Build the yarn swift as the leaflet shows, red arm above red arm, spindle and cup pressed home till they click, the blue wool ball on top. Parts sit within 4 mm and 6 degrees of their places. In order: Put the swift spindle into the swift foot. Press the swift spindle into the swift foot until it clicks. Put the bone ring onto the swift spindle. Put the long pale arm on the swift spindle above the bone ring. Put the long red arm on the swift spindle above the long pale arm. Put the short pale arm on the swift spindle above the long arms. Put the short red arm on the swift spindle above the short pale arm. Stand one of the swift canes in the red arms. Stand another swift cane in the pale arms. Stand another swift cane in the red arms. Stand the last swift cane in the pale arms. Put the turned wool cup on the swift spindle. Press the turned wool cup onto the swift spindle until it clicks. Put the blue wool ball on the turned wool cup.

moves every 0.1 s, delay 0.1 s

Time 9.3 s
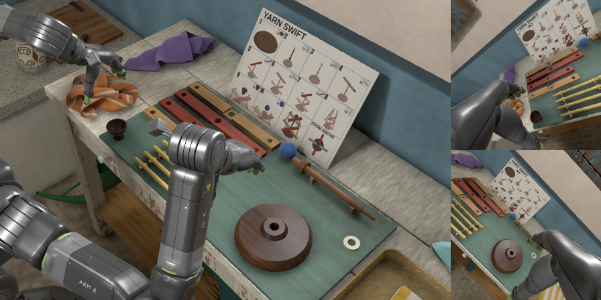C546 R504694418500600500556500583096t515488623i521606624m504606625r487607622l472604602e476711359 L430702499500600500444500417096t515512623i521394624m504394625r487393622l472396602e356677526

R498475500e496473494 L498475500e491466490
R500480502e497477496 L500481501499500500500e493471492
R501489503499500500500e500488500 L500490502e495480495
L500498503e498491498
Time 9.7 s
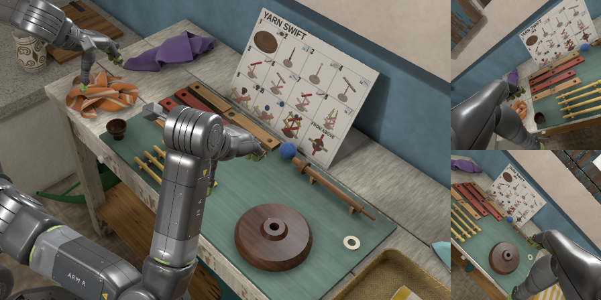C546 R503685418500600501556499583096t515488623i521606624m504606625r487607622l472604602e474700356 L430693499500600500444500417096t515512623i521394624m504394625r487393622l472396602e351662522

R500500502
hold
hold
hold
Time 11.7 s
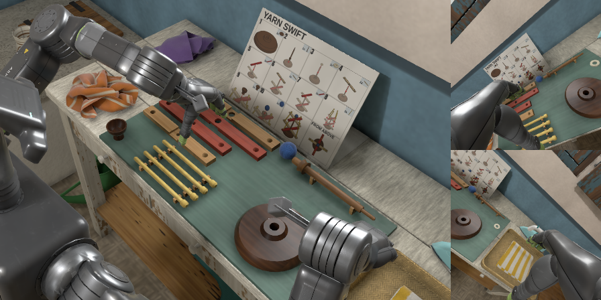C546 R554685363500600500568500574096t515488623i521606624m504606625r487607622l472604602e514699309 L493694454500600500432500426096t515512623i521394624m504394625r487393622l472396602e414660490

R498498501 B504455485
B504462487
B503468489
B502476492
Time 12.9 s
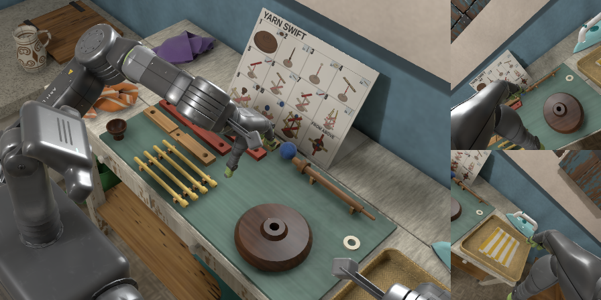C546 R571685339500600500572500569096t515488623i521606624m504606625r487607622l472604602e530699285 L515694433500600500428500430096t515512623i521394624m504394625r487393622l472396602e442660472

hold
hold
hold
L499499500r500504501
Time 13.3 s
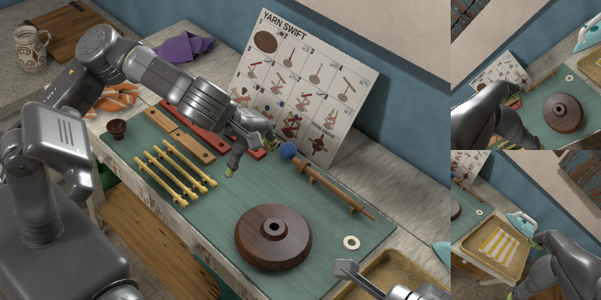C546 R571685339500600500572500570096t515488623i521606624m504606625r487607622l472604602e530699285 L515694434500600500428500430096t515512623i521394624m504394625r487393622l472396602e442660472

Li501500500m501500500r500524499l501512505
Li502500500m502500500r501558481l505543504
Lr502560455l507563481
Li502500500r502539451l505551456
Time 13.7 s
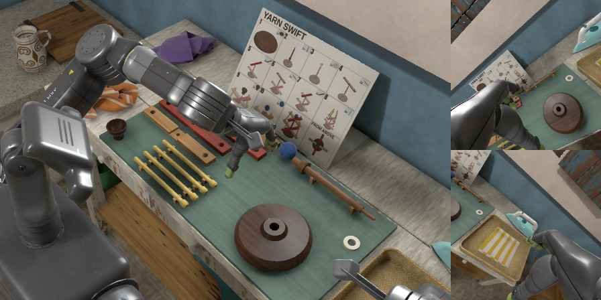C546 R571685339500600500572500569096t515488623i521606624m504606625r487607622l472604602e530699285 L516694433500600500428500430096t515512623i522395624m505394625r487437614l475424609e442660472

Lr502512467l503523458
hold
Ll500499491
R498500503502499501500t500504501i500497501m500496500r500496500l500497502 Lt500497501i500507501m500504500r500499495l500499495
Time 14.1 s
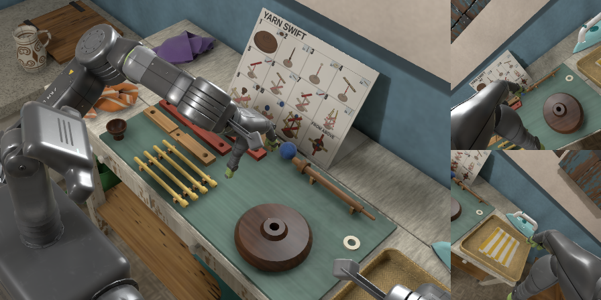C546 R571685339500600500572500570096t515488623i521606624m504606625r487607622l472604602e530699285 L515693433500600500428500430096t515512623i524395624m506394625r490461571l479462564e442660472

R496503512508497504500t500509501i500491501m500491500r500491500l500493504 Lt500491501i500512501m500509500
R493506521514495506500t500511501i500489501m500488500r500488500l500491504e509524512 Lt500489501i500514500m500512500
R492508525516494507500t500513500i500488500m500488500r500488500l501491504e507528511 Lt500488500i500512500m500512500
R492509525517494508500t500512500i500489500m500488500r500488500l501492503e504527509 Lt500489500i500512500m500512500
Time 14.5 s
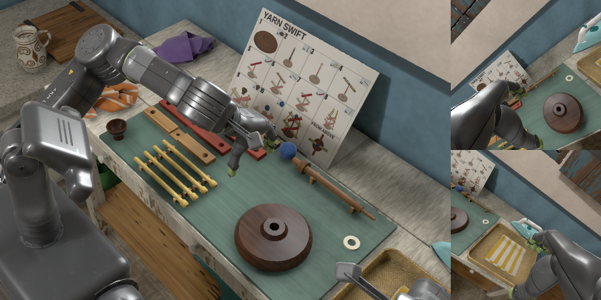C546 R569687345494599513569495573083t515498624i521595626m504596625r488596622l472596606e532704288 L515693433500600500428500430081t515502624i524409625m506404625r490460566l478461560e442660472

R492509524517494509500t500512500i500489500m500488500r500488500l500491502e503528510 Lt500488500i500513500m500512500
R491509524517494508500t500507500i500489500m500489500r500489500l500491501e501529509 Lt500486500i500512500m500512500
R491510525517494508500t500506500i500496500m500495500r500495500l500493501e499529509 Lt500488500i500512500m500512500
R492510525517494508500t500504500i500496500m500496500r500497500l500496500 Lt500489500i500505500m501512500
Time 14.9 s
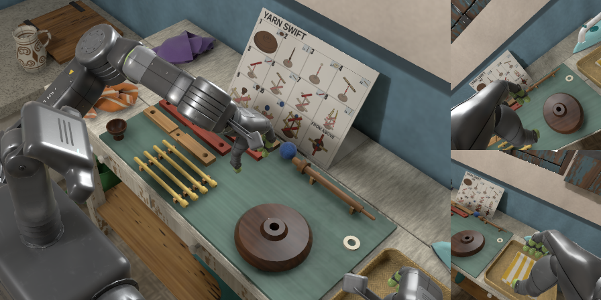C546 R566691356481592534563485576056t515510624i521582626m504582625r488582622l472585609e533715291 L516694433500600500428500430052t515488624i524424625m506419625r490460566l478461560e442660472

R492510525517494508500t500507500i500497500 Lt500490500i500505500m501507500
R491511526517494508500t500499500i500499500m500499500l500499500 Lt500498500i500503500m500505500
R491510526517494508500t499500500 Lt500497500m500503500
R492509523515495507500t500499500i500501500 Lm500502500
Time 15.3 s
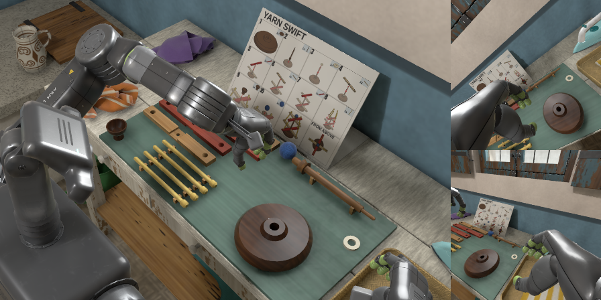C546 R562695367467579552559474576050t515514624i521579626m504580625r488580622l472582609e533729297 L516694433500600500428500430034t515479624i524430625m506429625r490460566l478461560e442660472

R495505513509497504500 Lt501488498i499505499m500506498r500500498l500500499
Ri500499500m500499500 Lt500498500i499500500m500501500r500500499l501500500
R499498500 Li500499500r500500501
R499498500500500500500 Lr500500501l500500501
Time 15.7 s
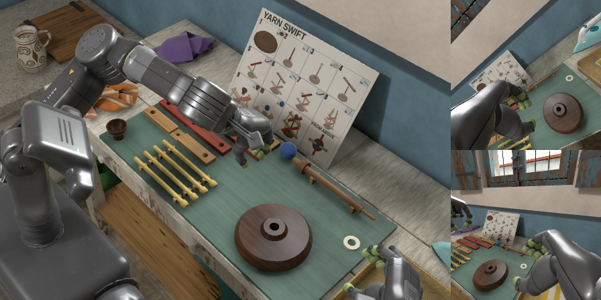C546 R560697372461571559558469575051t515514624i521580626m504580625r488580622l472582609e532737303 L516694433500600500428500430025t516473624i523433625m506432625r490460565l479461559e442660472

hold
hold
R498499501
R497498501 L497499501
hold
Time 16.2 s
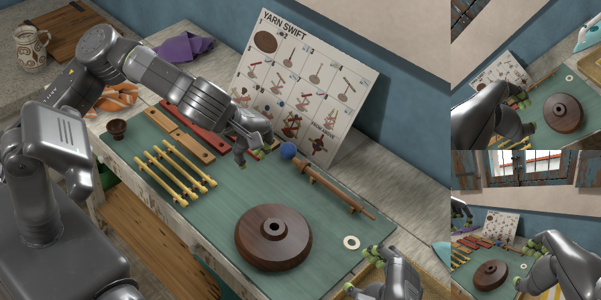C546 R560697372461571559558469575050t515514624i521579626m504579625r488580622l472582609e532737303 L516694433500600500428500430030t515476624i524431625m506431625r490460566l478461560e442660472

hold
hold
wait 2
L499501499498499500500
L500504497495497501500
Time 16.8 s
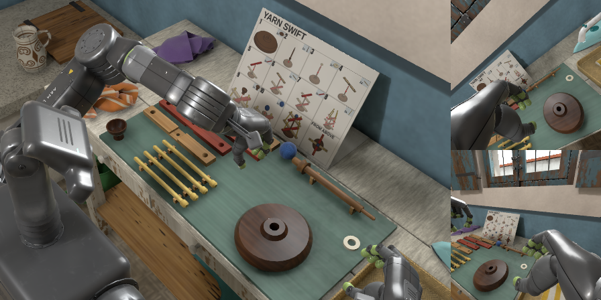C546 R560697372461571559558469575050t515514624i521579626m504579625r488580622l472582609e532737303 L515694434500600500428500430030t515476624i524431625m506431625r490460566l478461560e442660472

L501509495491496501500e502503500
L501512494488494501500e502504501
L501514493485491502500e502506502
L501516490482489503500e503507502
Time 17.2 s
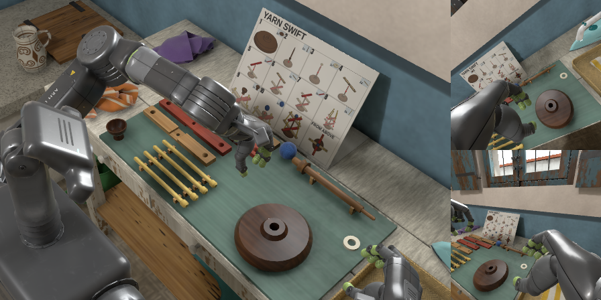C546 R560697372461571559558469575050t515514624i521579626m504579625r488580622l472582609e532737303 L516698431499599486433489426030t515476624i524431625m506431625r490460566l478461560e442662473

L502519488478486504500e504510503
L503520486475483505500e504512504
L504521485473480506500e505514504
L505520483471477508500e505515504
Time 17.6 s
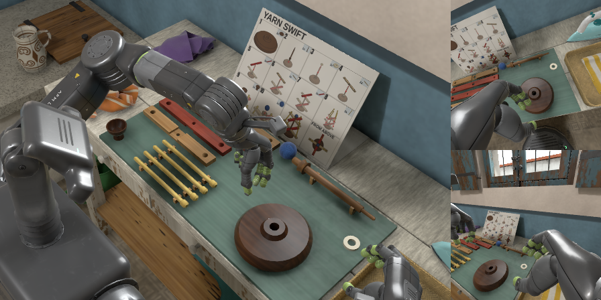C546 R560697372461571559558469575050t515514624i521579626m504579625r488580622l472582609e532737303 L518705424500590456451461422030t515476624i524431625m506431625r490460566l478461560e443666474

L505519482469473511500e503515505
L507517482466470513500e504517505
L510514484465467515500e504518505
L513511485464463519500e504519505
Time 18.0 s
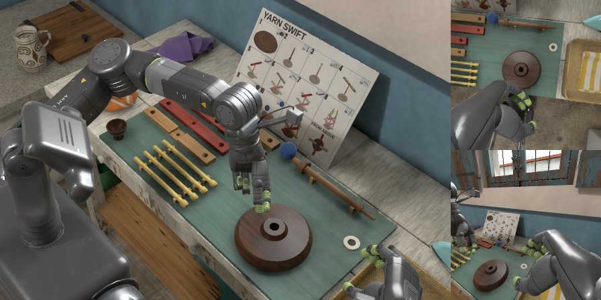C546 R560697372461571559558469575050t515514624i521579626m504579625r488580622l472582609e532737303 L521712416512563423489424436030t515476624i524431625m506431625r490460566l478461560e445672476

L515507487463460522500e502520506
L518504489461459525500e503520505
L522499491459457528500e502520505
L526490494457456530500e501519505
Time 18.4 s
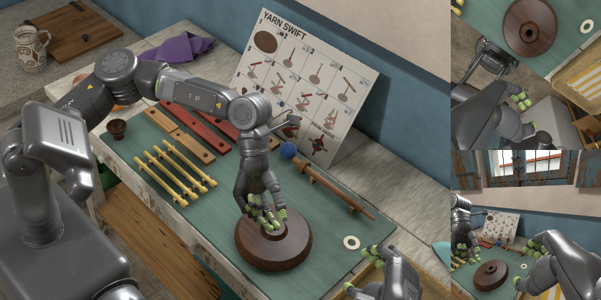C546 R560697372461571559558469575050t515514624i521579626m504579625r488580622l472582609e532737303 L530714410545527415539408492030t515476624i524431625m506431625r490460566l478461560e446680479

L529480497454456531500e498516506
L530467500451457531500e495513507
L528454503450461529500e493507507
L522445505451466526500e494502506
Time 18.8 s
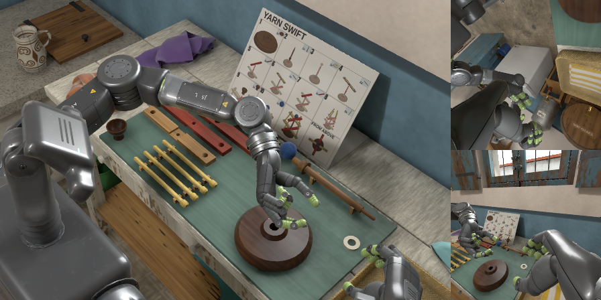C546 R560697372461571559558469575050t515514624i521579626m504579625r488580622l472582609e532737303 L544704410583508445552452571030t515476624i524431625m506431625r490460566l478461560e445686481

L516440507453470522500e493498506
L509438507455473520500e491493506
L502440508458476519500e490492506
L497445509460479519500e492490504
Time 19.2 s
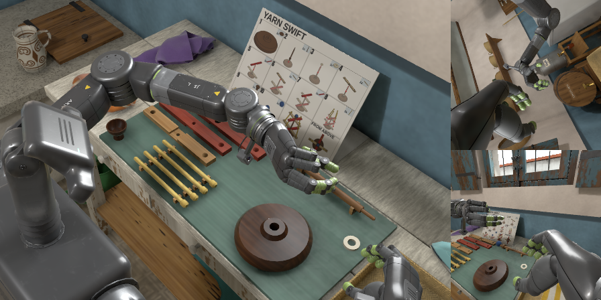C546 R560697372461571559558469575050t515514624i521579626m504579625r488580622l472582609e532737303 L551682414597513478519522596030t515476624i524431625m506431625r490460566l478461560e442685484

L494454510461481519500
L492467510463482521500
L492480510465482522500
L493493512468482524500
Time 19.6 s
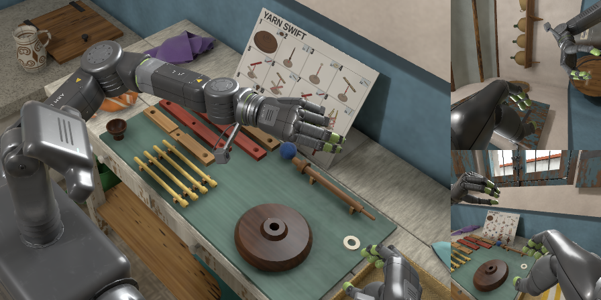C546 R560697372461571559558469575050t515514624i521579626m504579625r488580622l472582609e532737303 L550666419594533492482569571030t515476624i524431625m506431625r490460566l478461560e438680485

L495507513471481525500
L497518514473480526500
L498528514476479527500
L497535516479477527500e505487491
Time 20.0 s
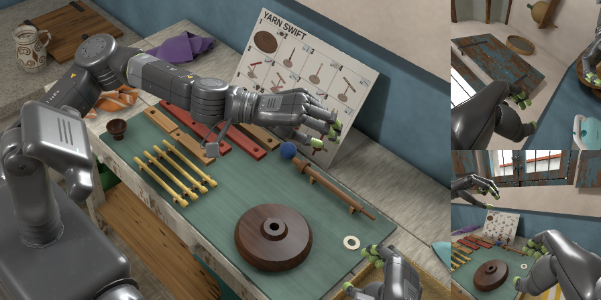C546 R560697372461571559558469575050t515514624i521579626m504579625r488580622l472582609e532737303 L548672425579562495442576529030t515476624i524431625m506431625r490460566l478461560e436675485

L495539518482475526500e506485489
L492541519486475525500e507486488
L490542520489475524500e507487488
L488538521491475522500e507486487
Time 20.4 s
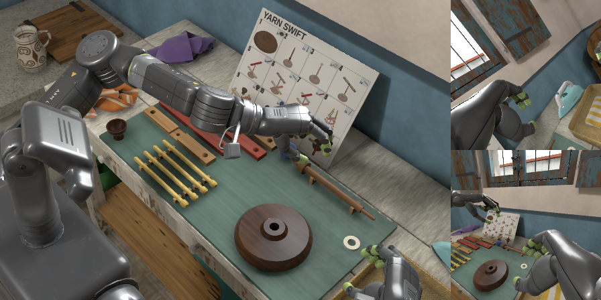C546 R560697372461571559558469575050t515514624i521579626m504579625r488580622l472582609e532737303 L545689432552585499415552487030t515476624i524431625m506431625r490460566l478461560e438670481

L485534520493475519500e507487487
L483530519496477517500e507490488
L483525518497479515500e506489488
L483520516498481513500e506491489
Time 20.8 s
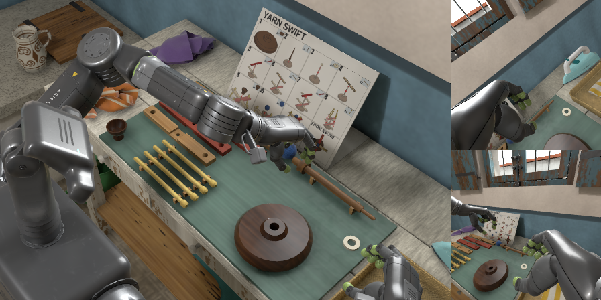C546 R560697372461571559558469575050t515514624i521579626m504579625r488580622l472582609e532737303 L538704440528596504415527454030t515476624i524431625m506431625r490460566l478461560e440666477

L484516514499483511500e506493490
L486513511500486509500e506495491
L488509509501489507500e504496493
L490506506501492505500e503496494
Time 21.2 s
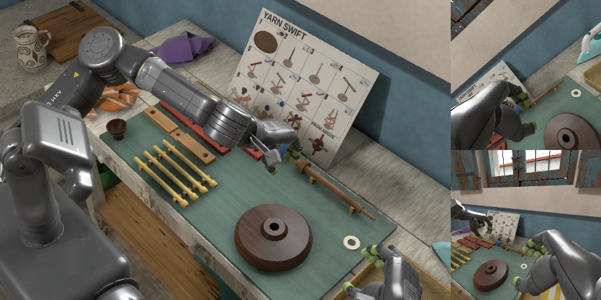C546 R560697372461571559558469575050t515514624i521579626m504579625r488580622l472582609e532737303 L532711445513599506425514436030t515476624i524431625m506431625r490460566l478461560e442663474

L493502504500495503500
L496500502
hold
hold
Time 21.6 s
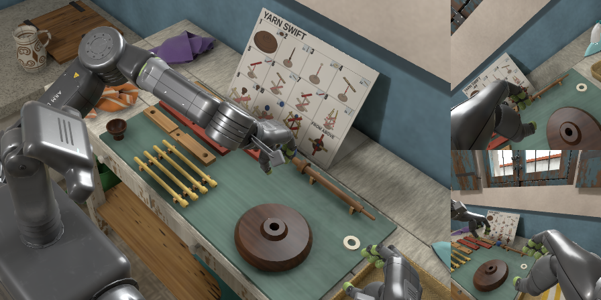C546 R560697372461571559558469575050t515514624i521579626m504579625r488580622l472582609e532737303 L530712447508599507428511431030t515476624i524431625m506431625r490460566l478461560e443662473

L510513510502500498500
L521527520504500496500
L527536525505500495500
L528536525505501495500
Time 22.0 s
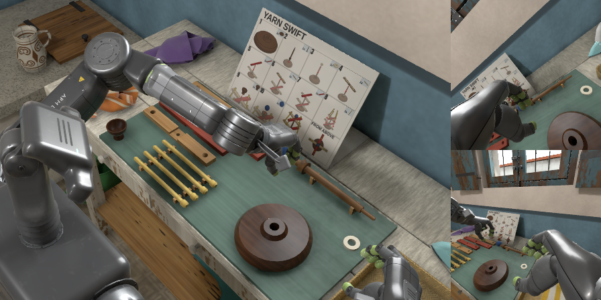C546 R560697372461571559558469575050t515514624i521579626m504579625r488580622l472582609e532737303 L535719452511599511429516432030t515476624i524431625m506431625r490460566l478461560e445666473

L527535524504501495500e514524498
Re500500500 L526534524504501495500e514523496
L527534525505500494500e514526495
L527536525505500494500
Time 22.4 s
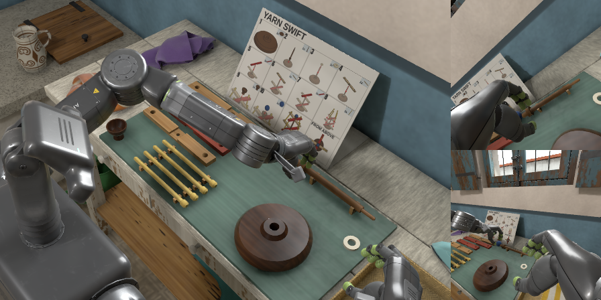C546 R560697372461571559558469575050t515514624i521579626m504579625r488580622l472582609e532737303 L547734462517597517429524433030t515476624i524431625m506431625r490460566l478461560e450675473

L527535524505501494500e515542496
L527534524505501494500e512553497
L527534524505501494500e511557493
L525533523504500495500e510554487
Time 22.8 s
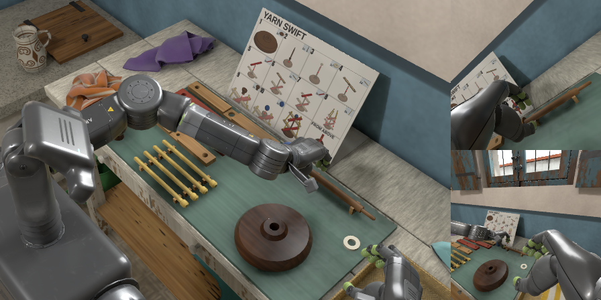C546 R560697372461571559558469575050t515514624i521579626m504579625r488580622l472582609e532737303 L559748472524594523431533436030t515476624i524431625m506431625r490460566l478461560e455691471

L515522516503500497500e507535489
L505508506
hold
hold
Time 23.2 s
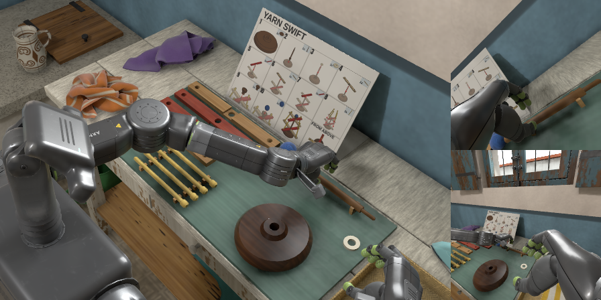C546 R560697372461571559558469575050t515514624i521579626m504579625r488580622l472582609e532737303 L565756478527593526432537437030t515476624i524431625m506431625r490460566l478461560e458706468

L498499501500500499500
hold
L499499500
hold
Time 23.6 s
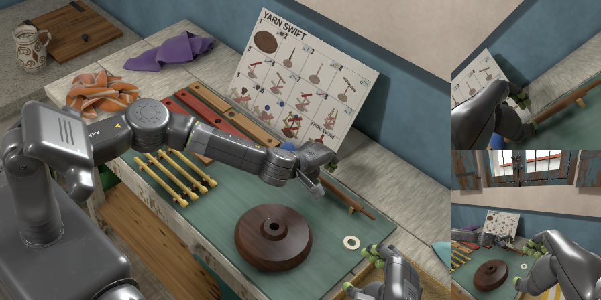C546 R560697372461571559558469575050t515514624i521579626m504579625r488580622l472582609e532737303 L565756478527593526432538437030t515476624i524431625m506431625r490460566l478461560e458706468

hold
L499497499
hold
hold
L499499500
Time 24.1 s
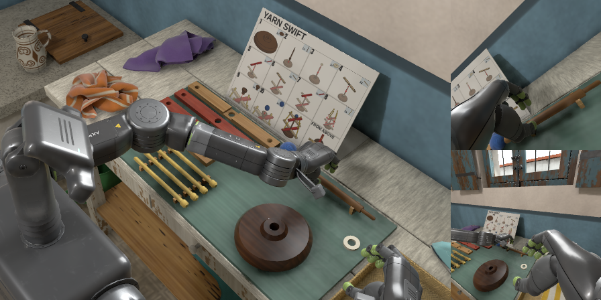C546 R560697372461571559558469575050t515514624i521579626m504579625r488580622l472582609e532737303 L565756477527593526432538437030t515476624i524431625m506431625r490460566l478461560e458706468

hold
hold
L501508503e502511495
L503517505e503520492
L503520506e503522491
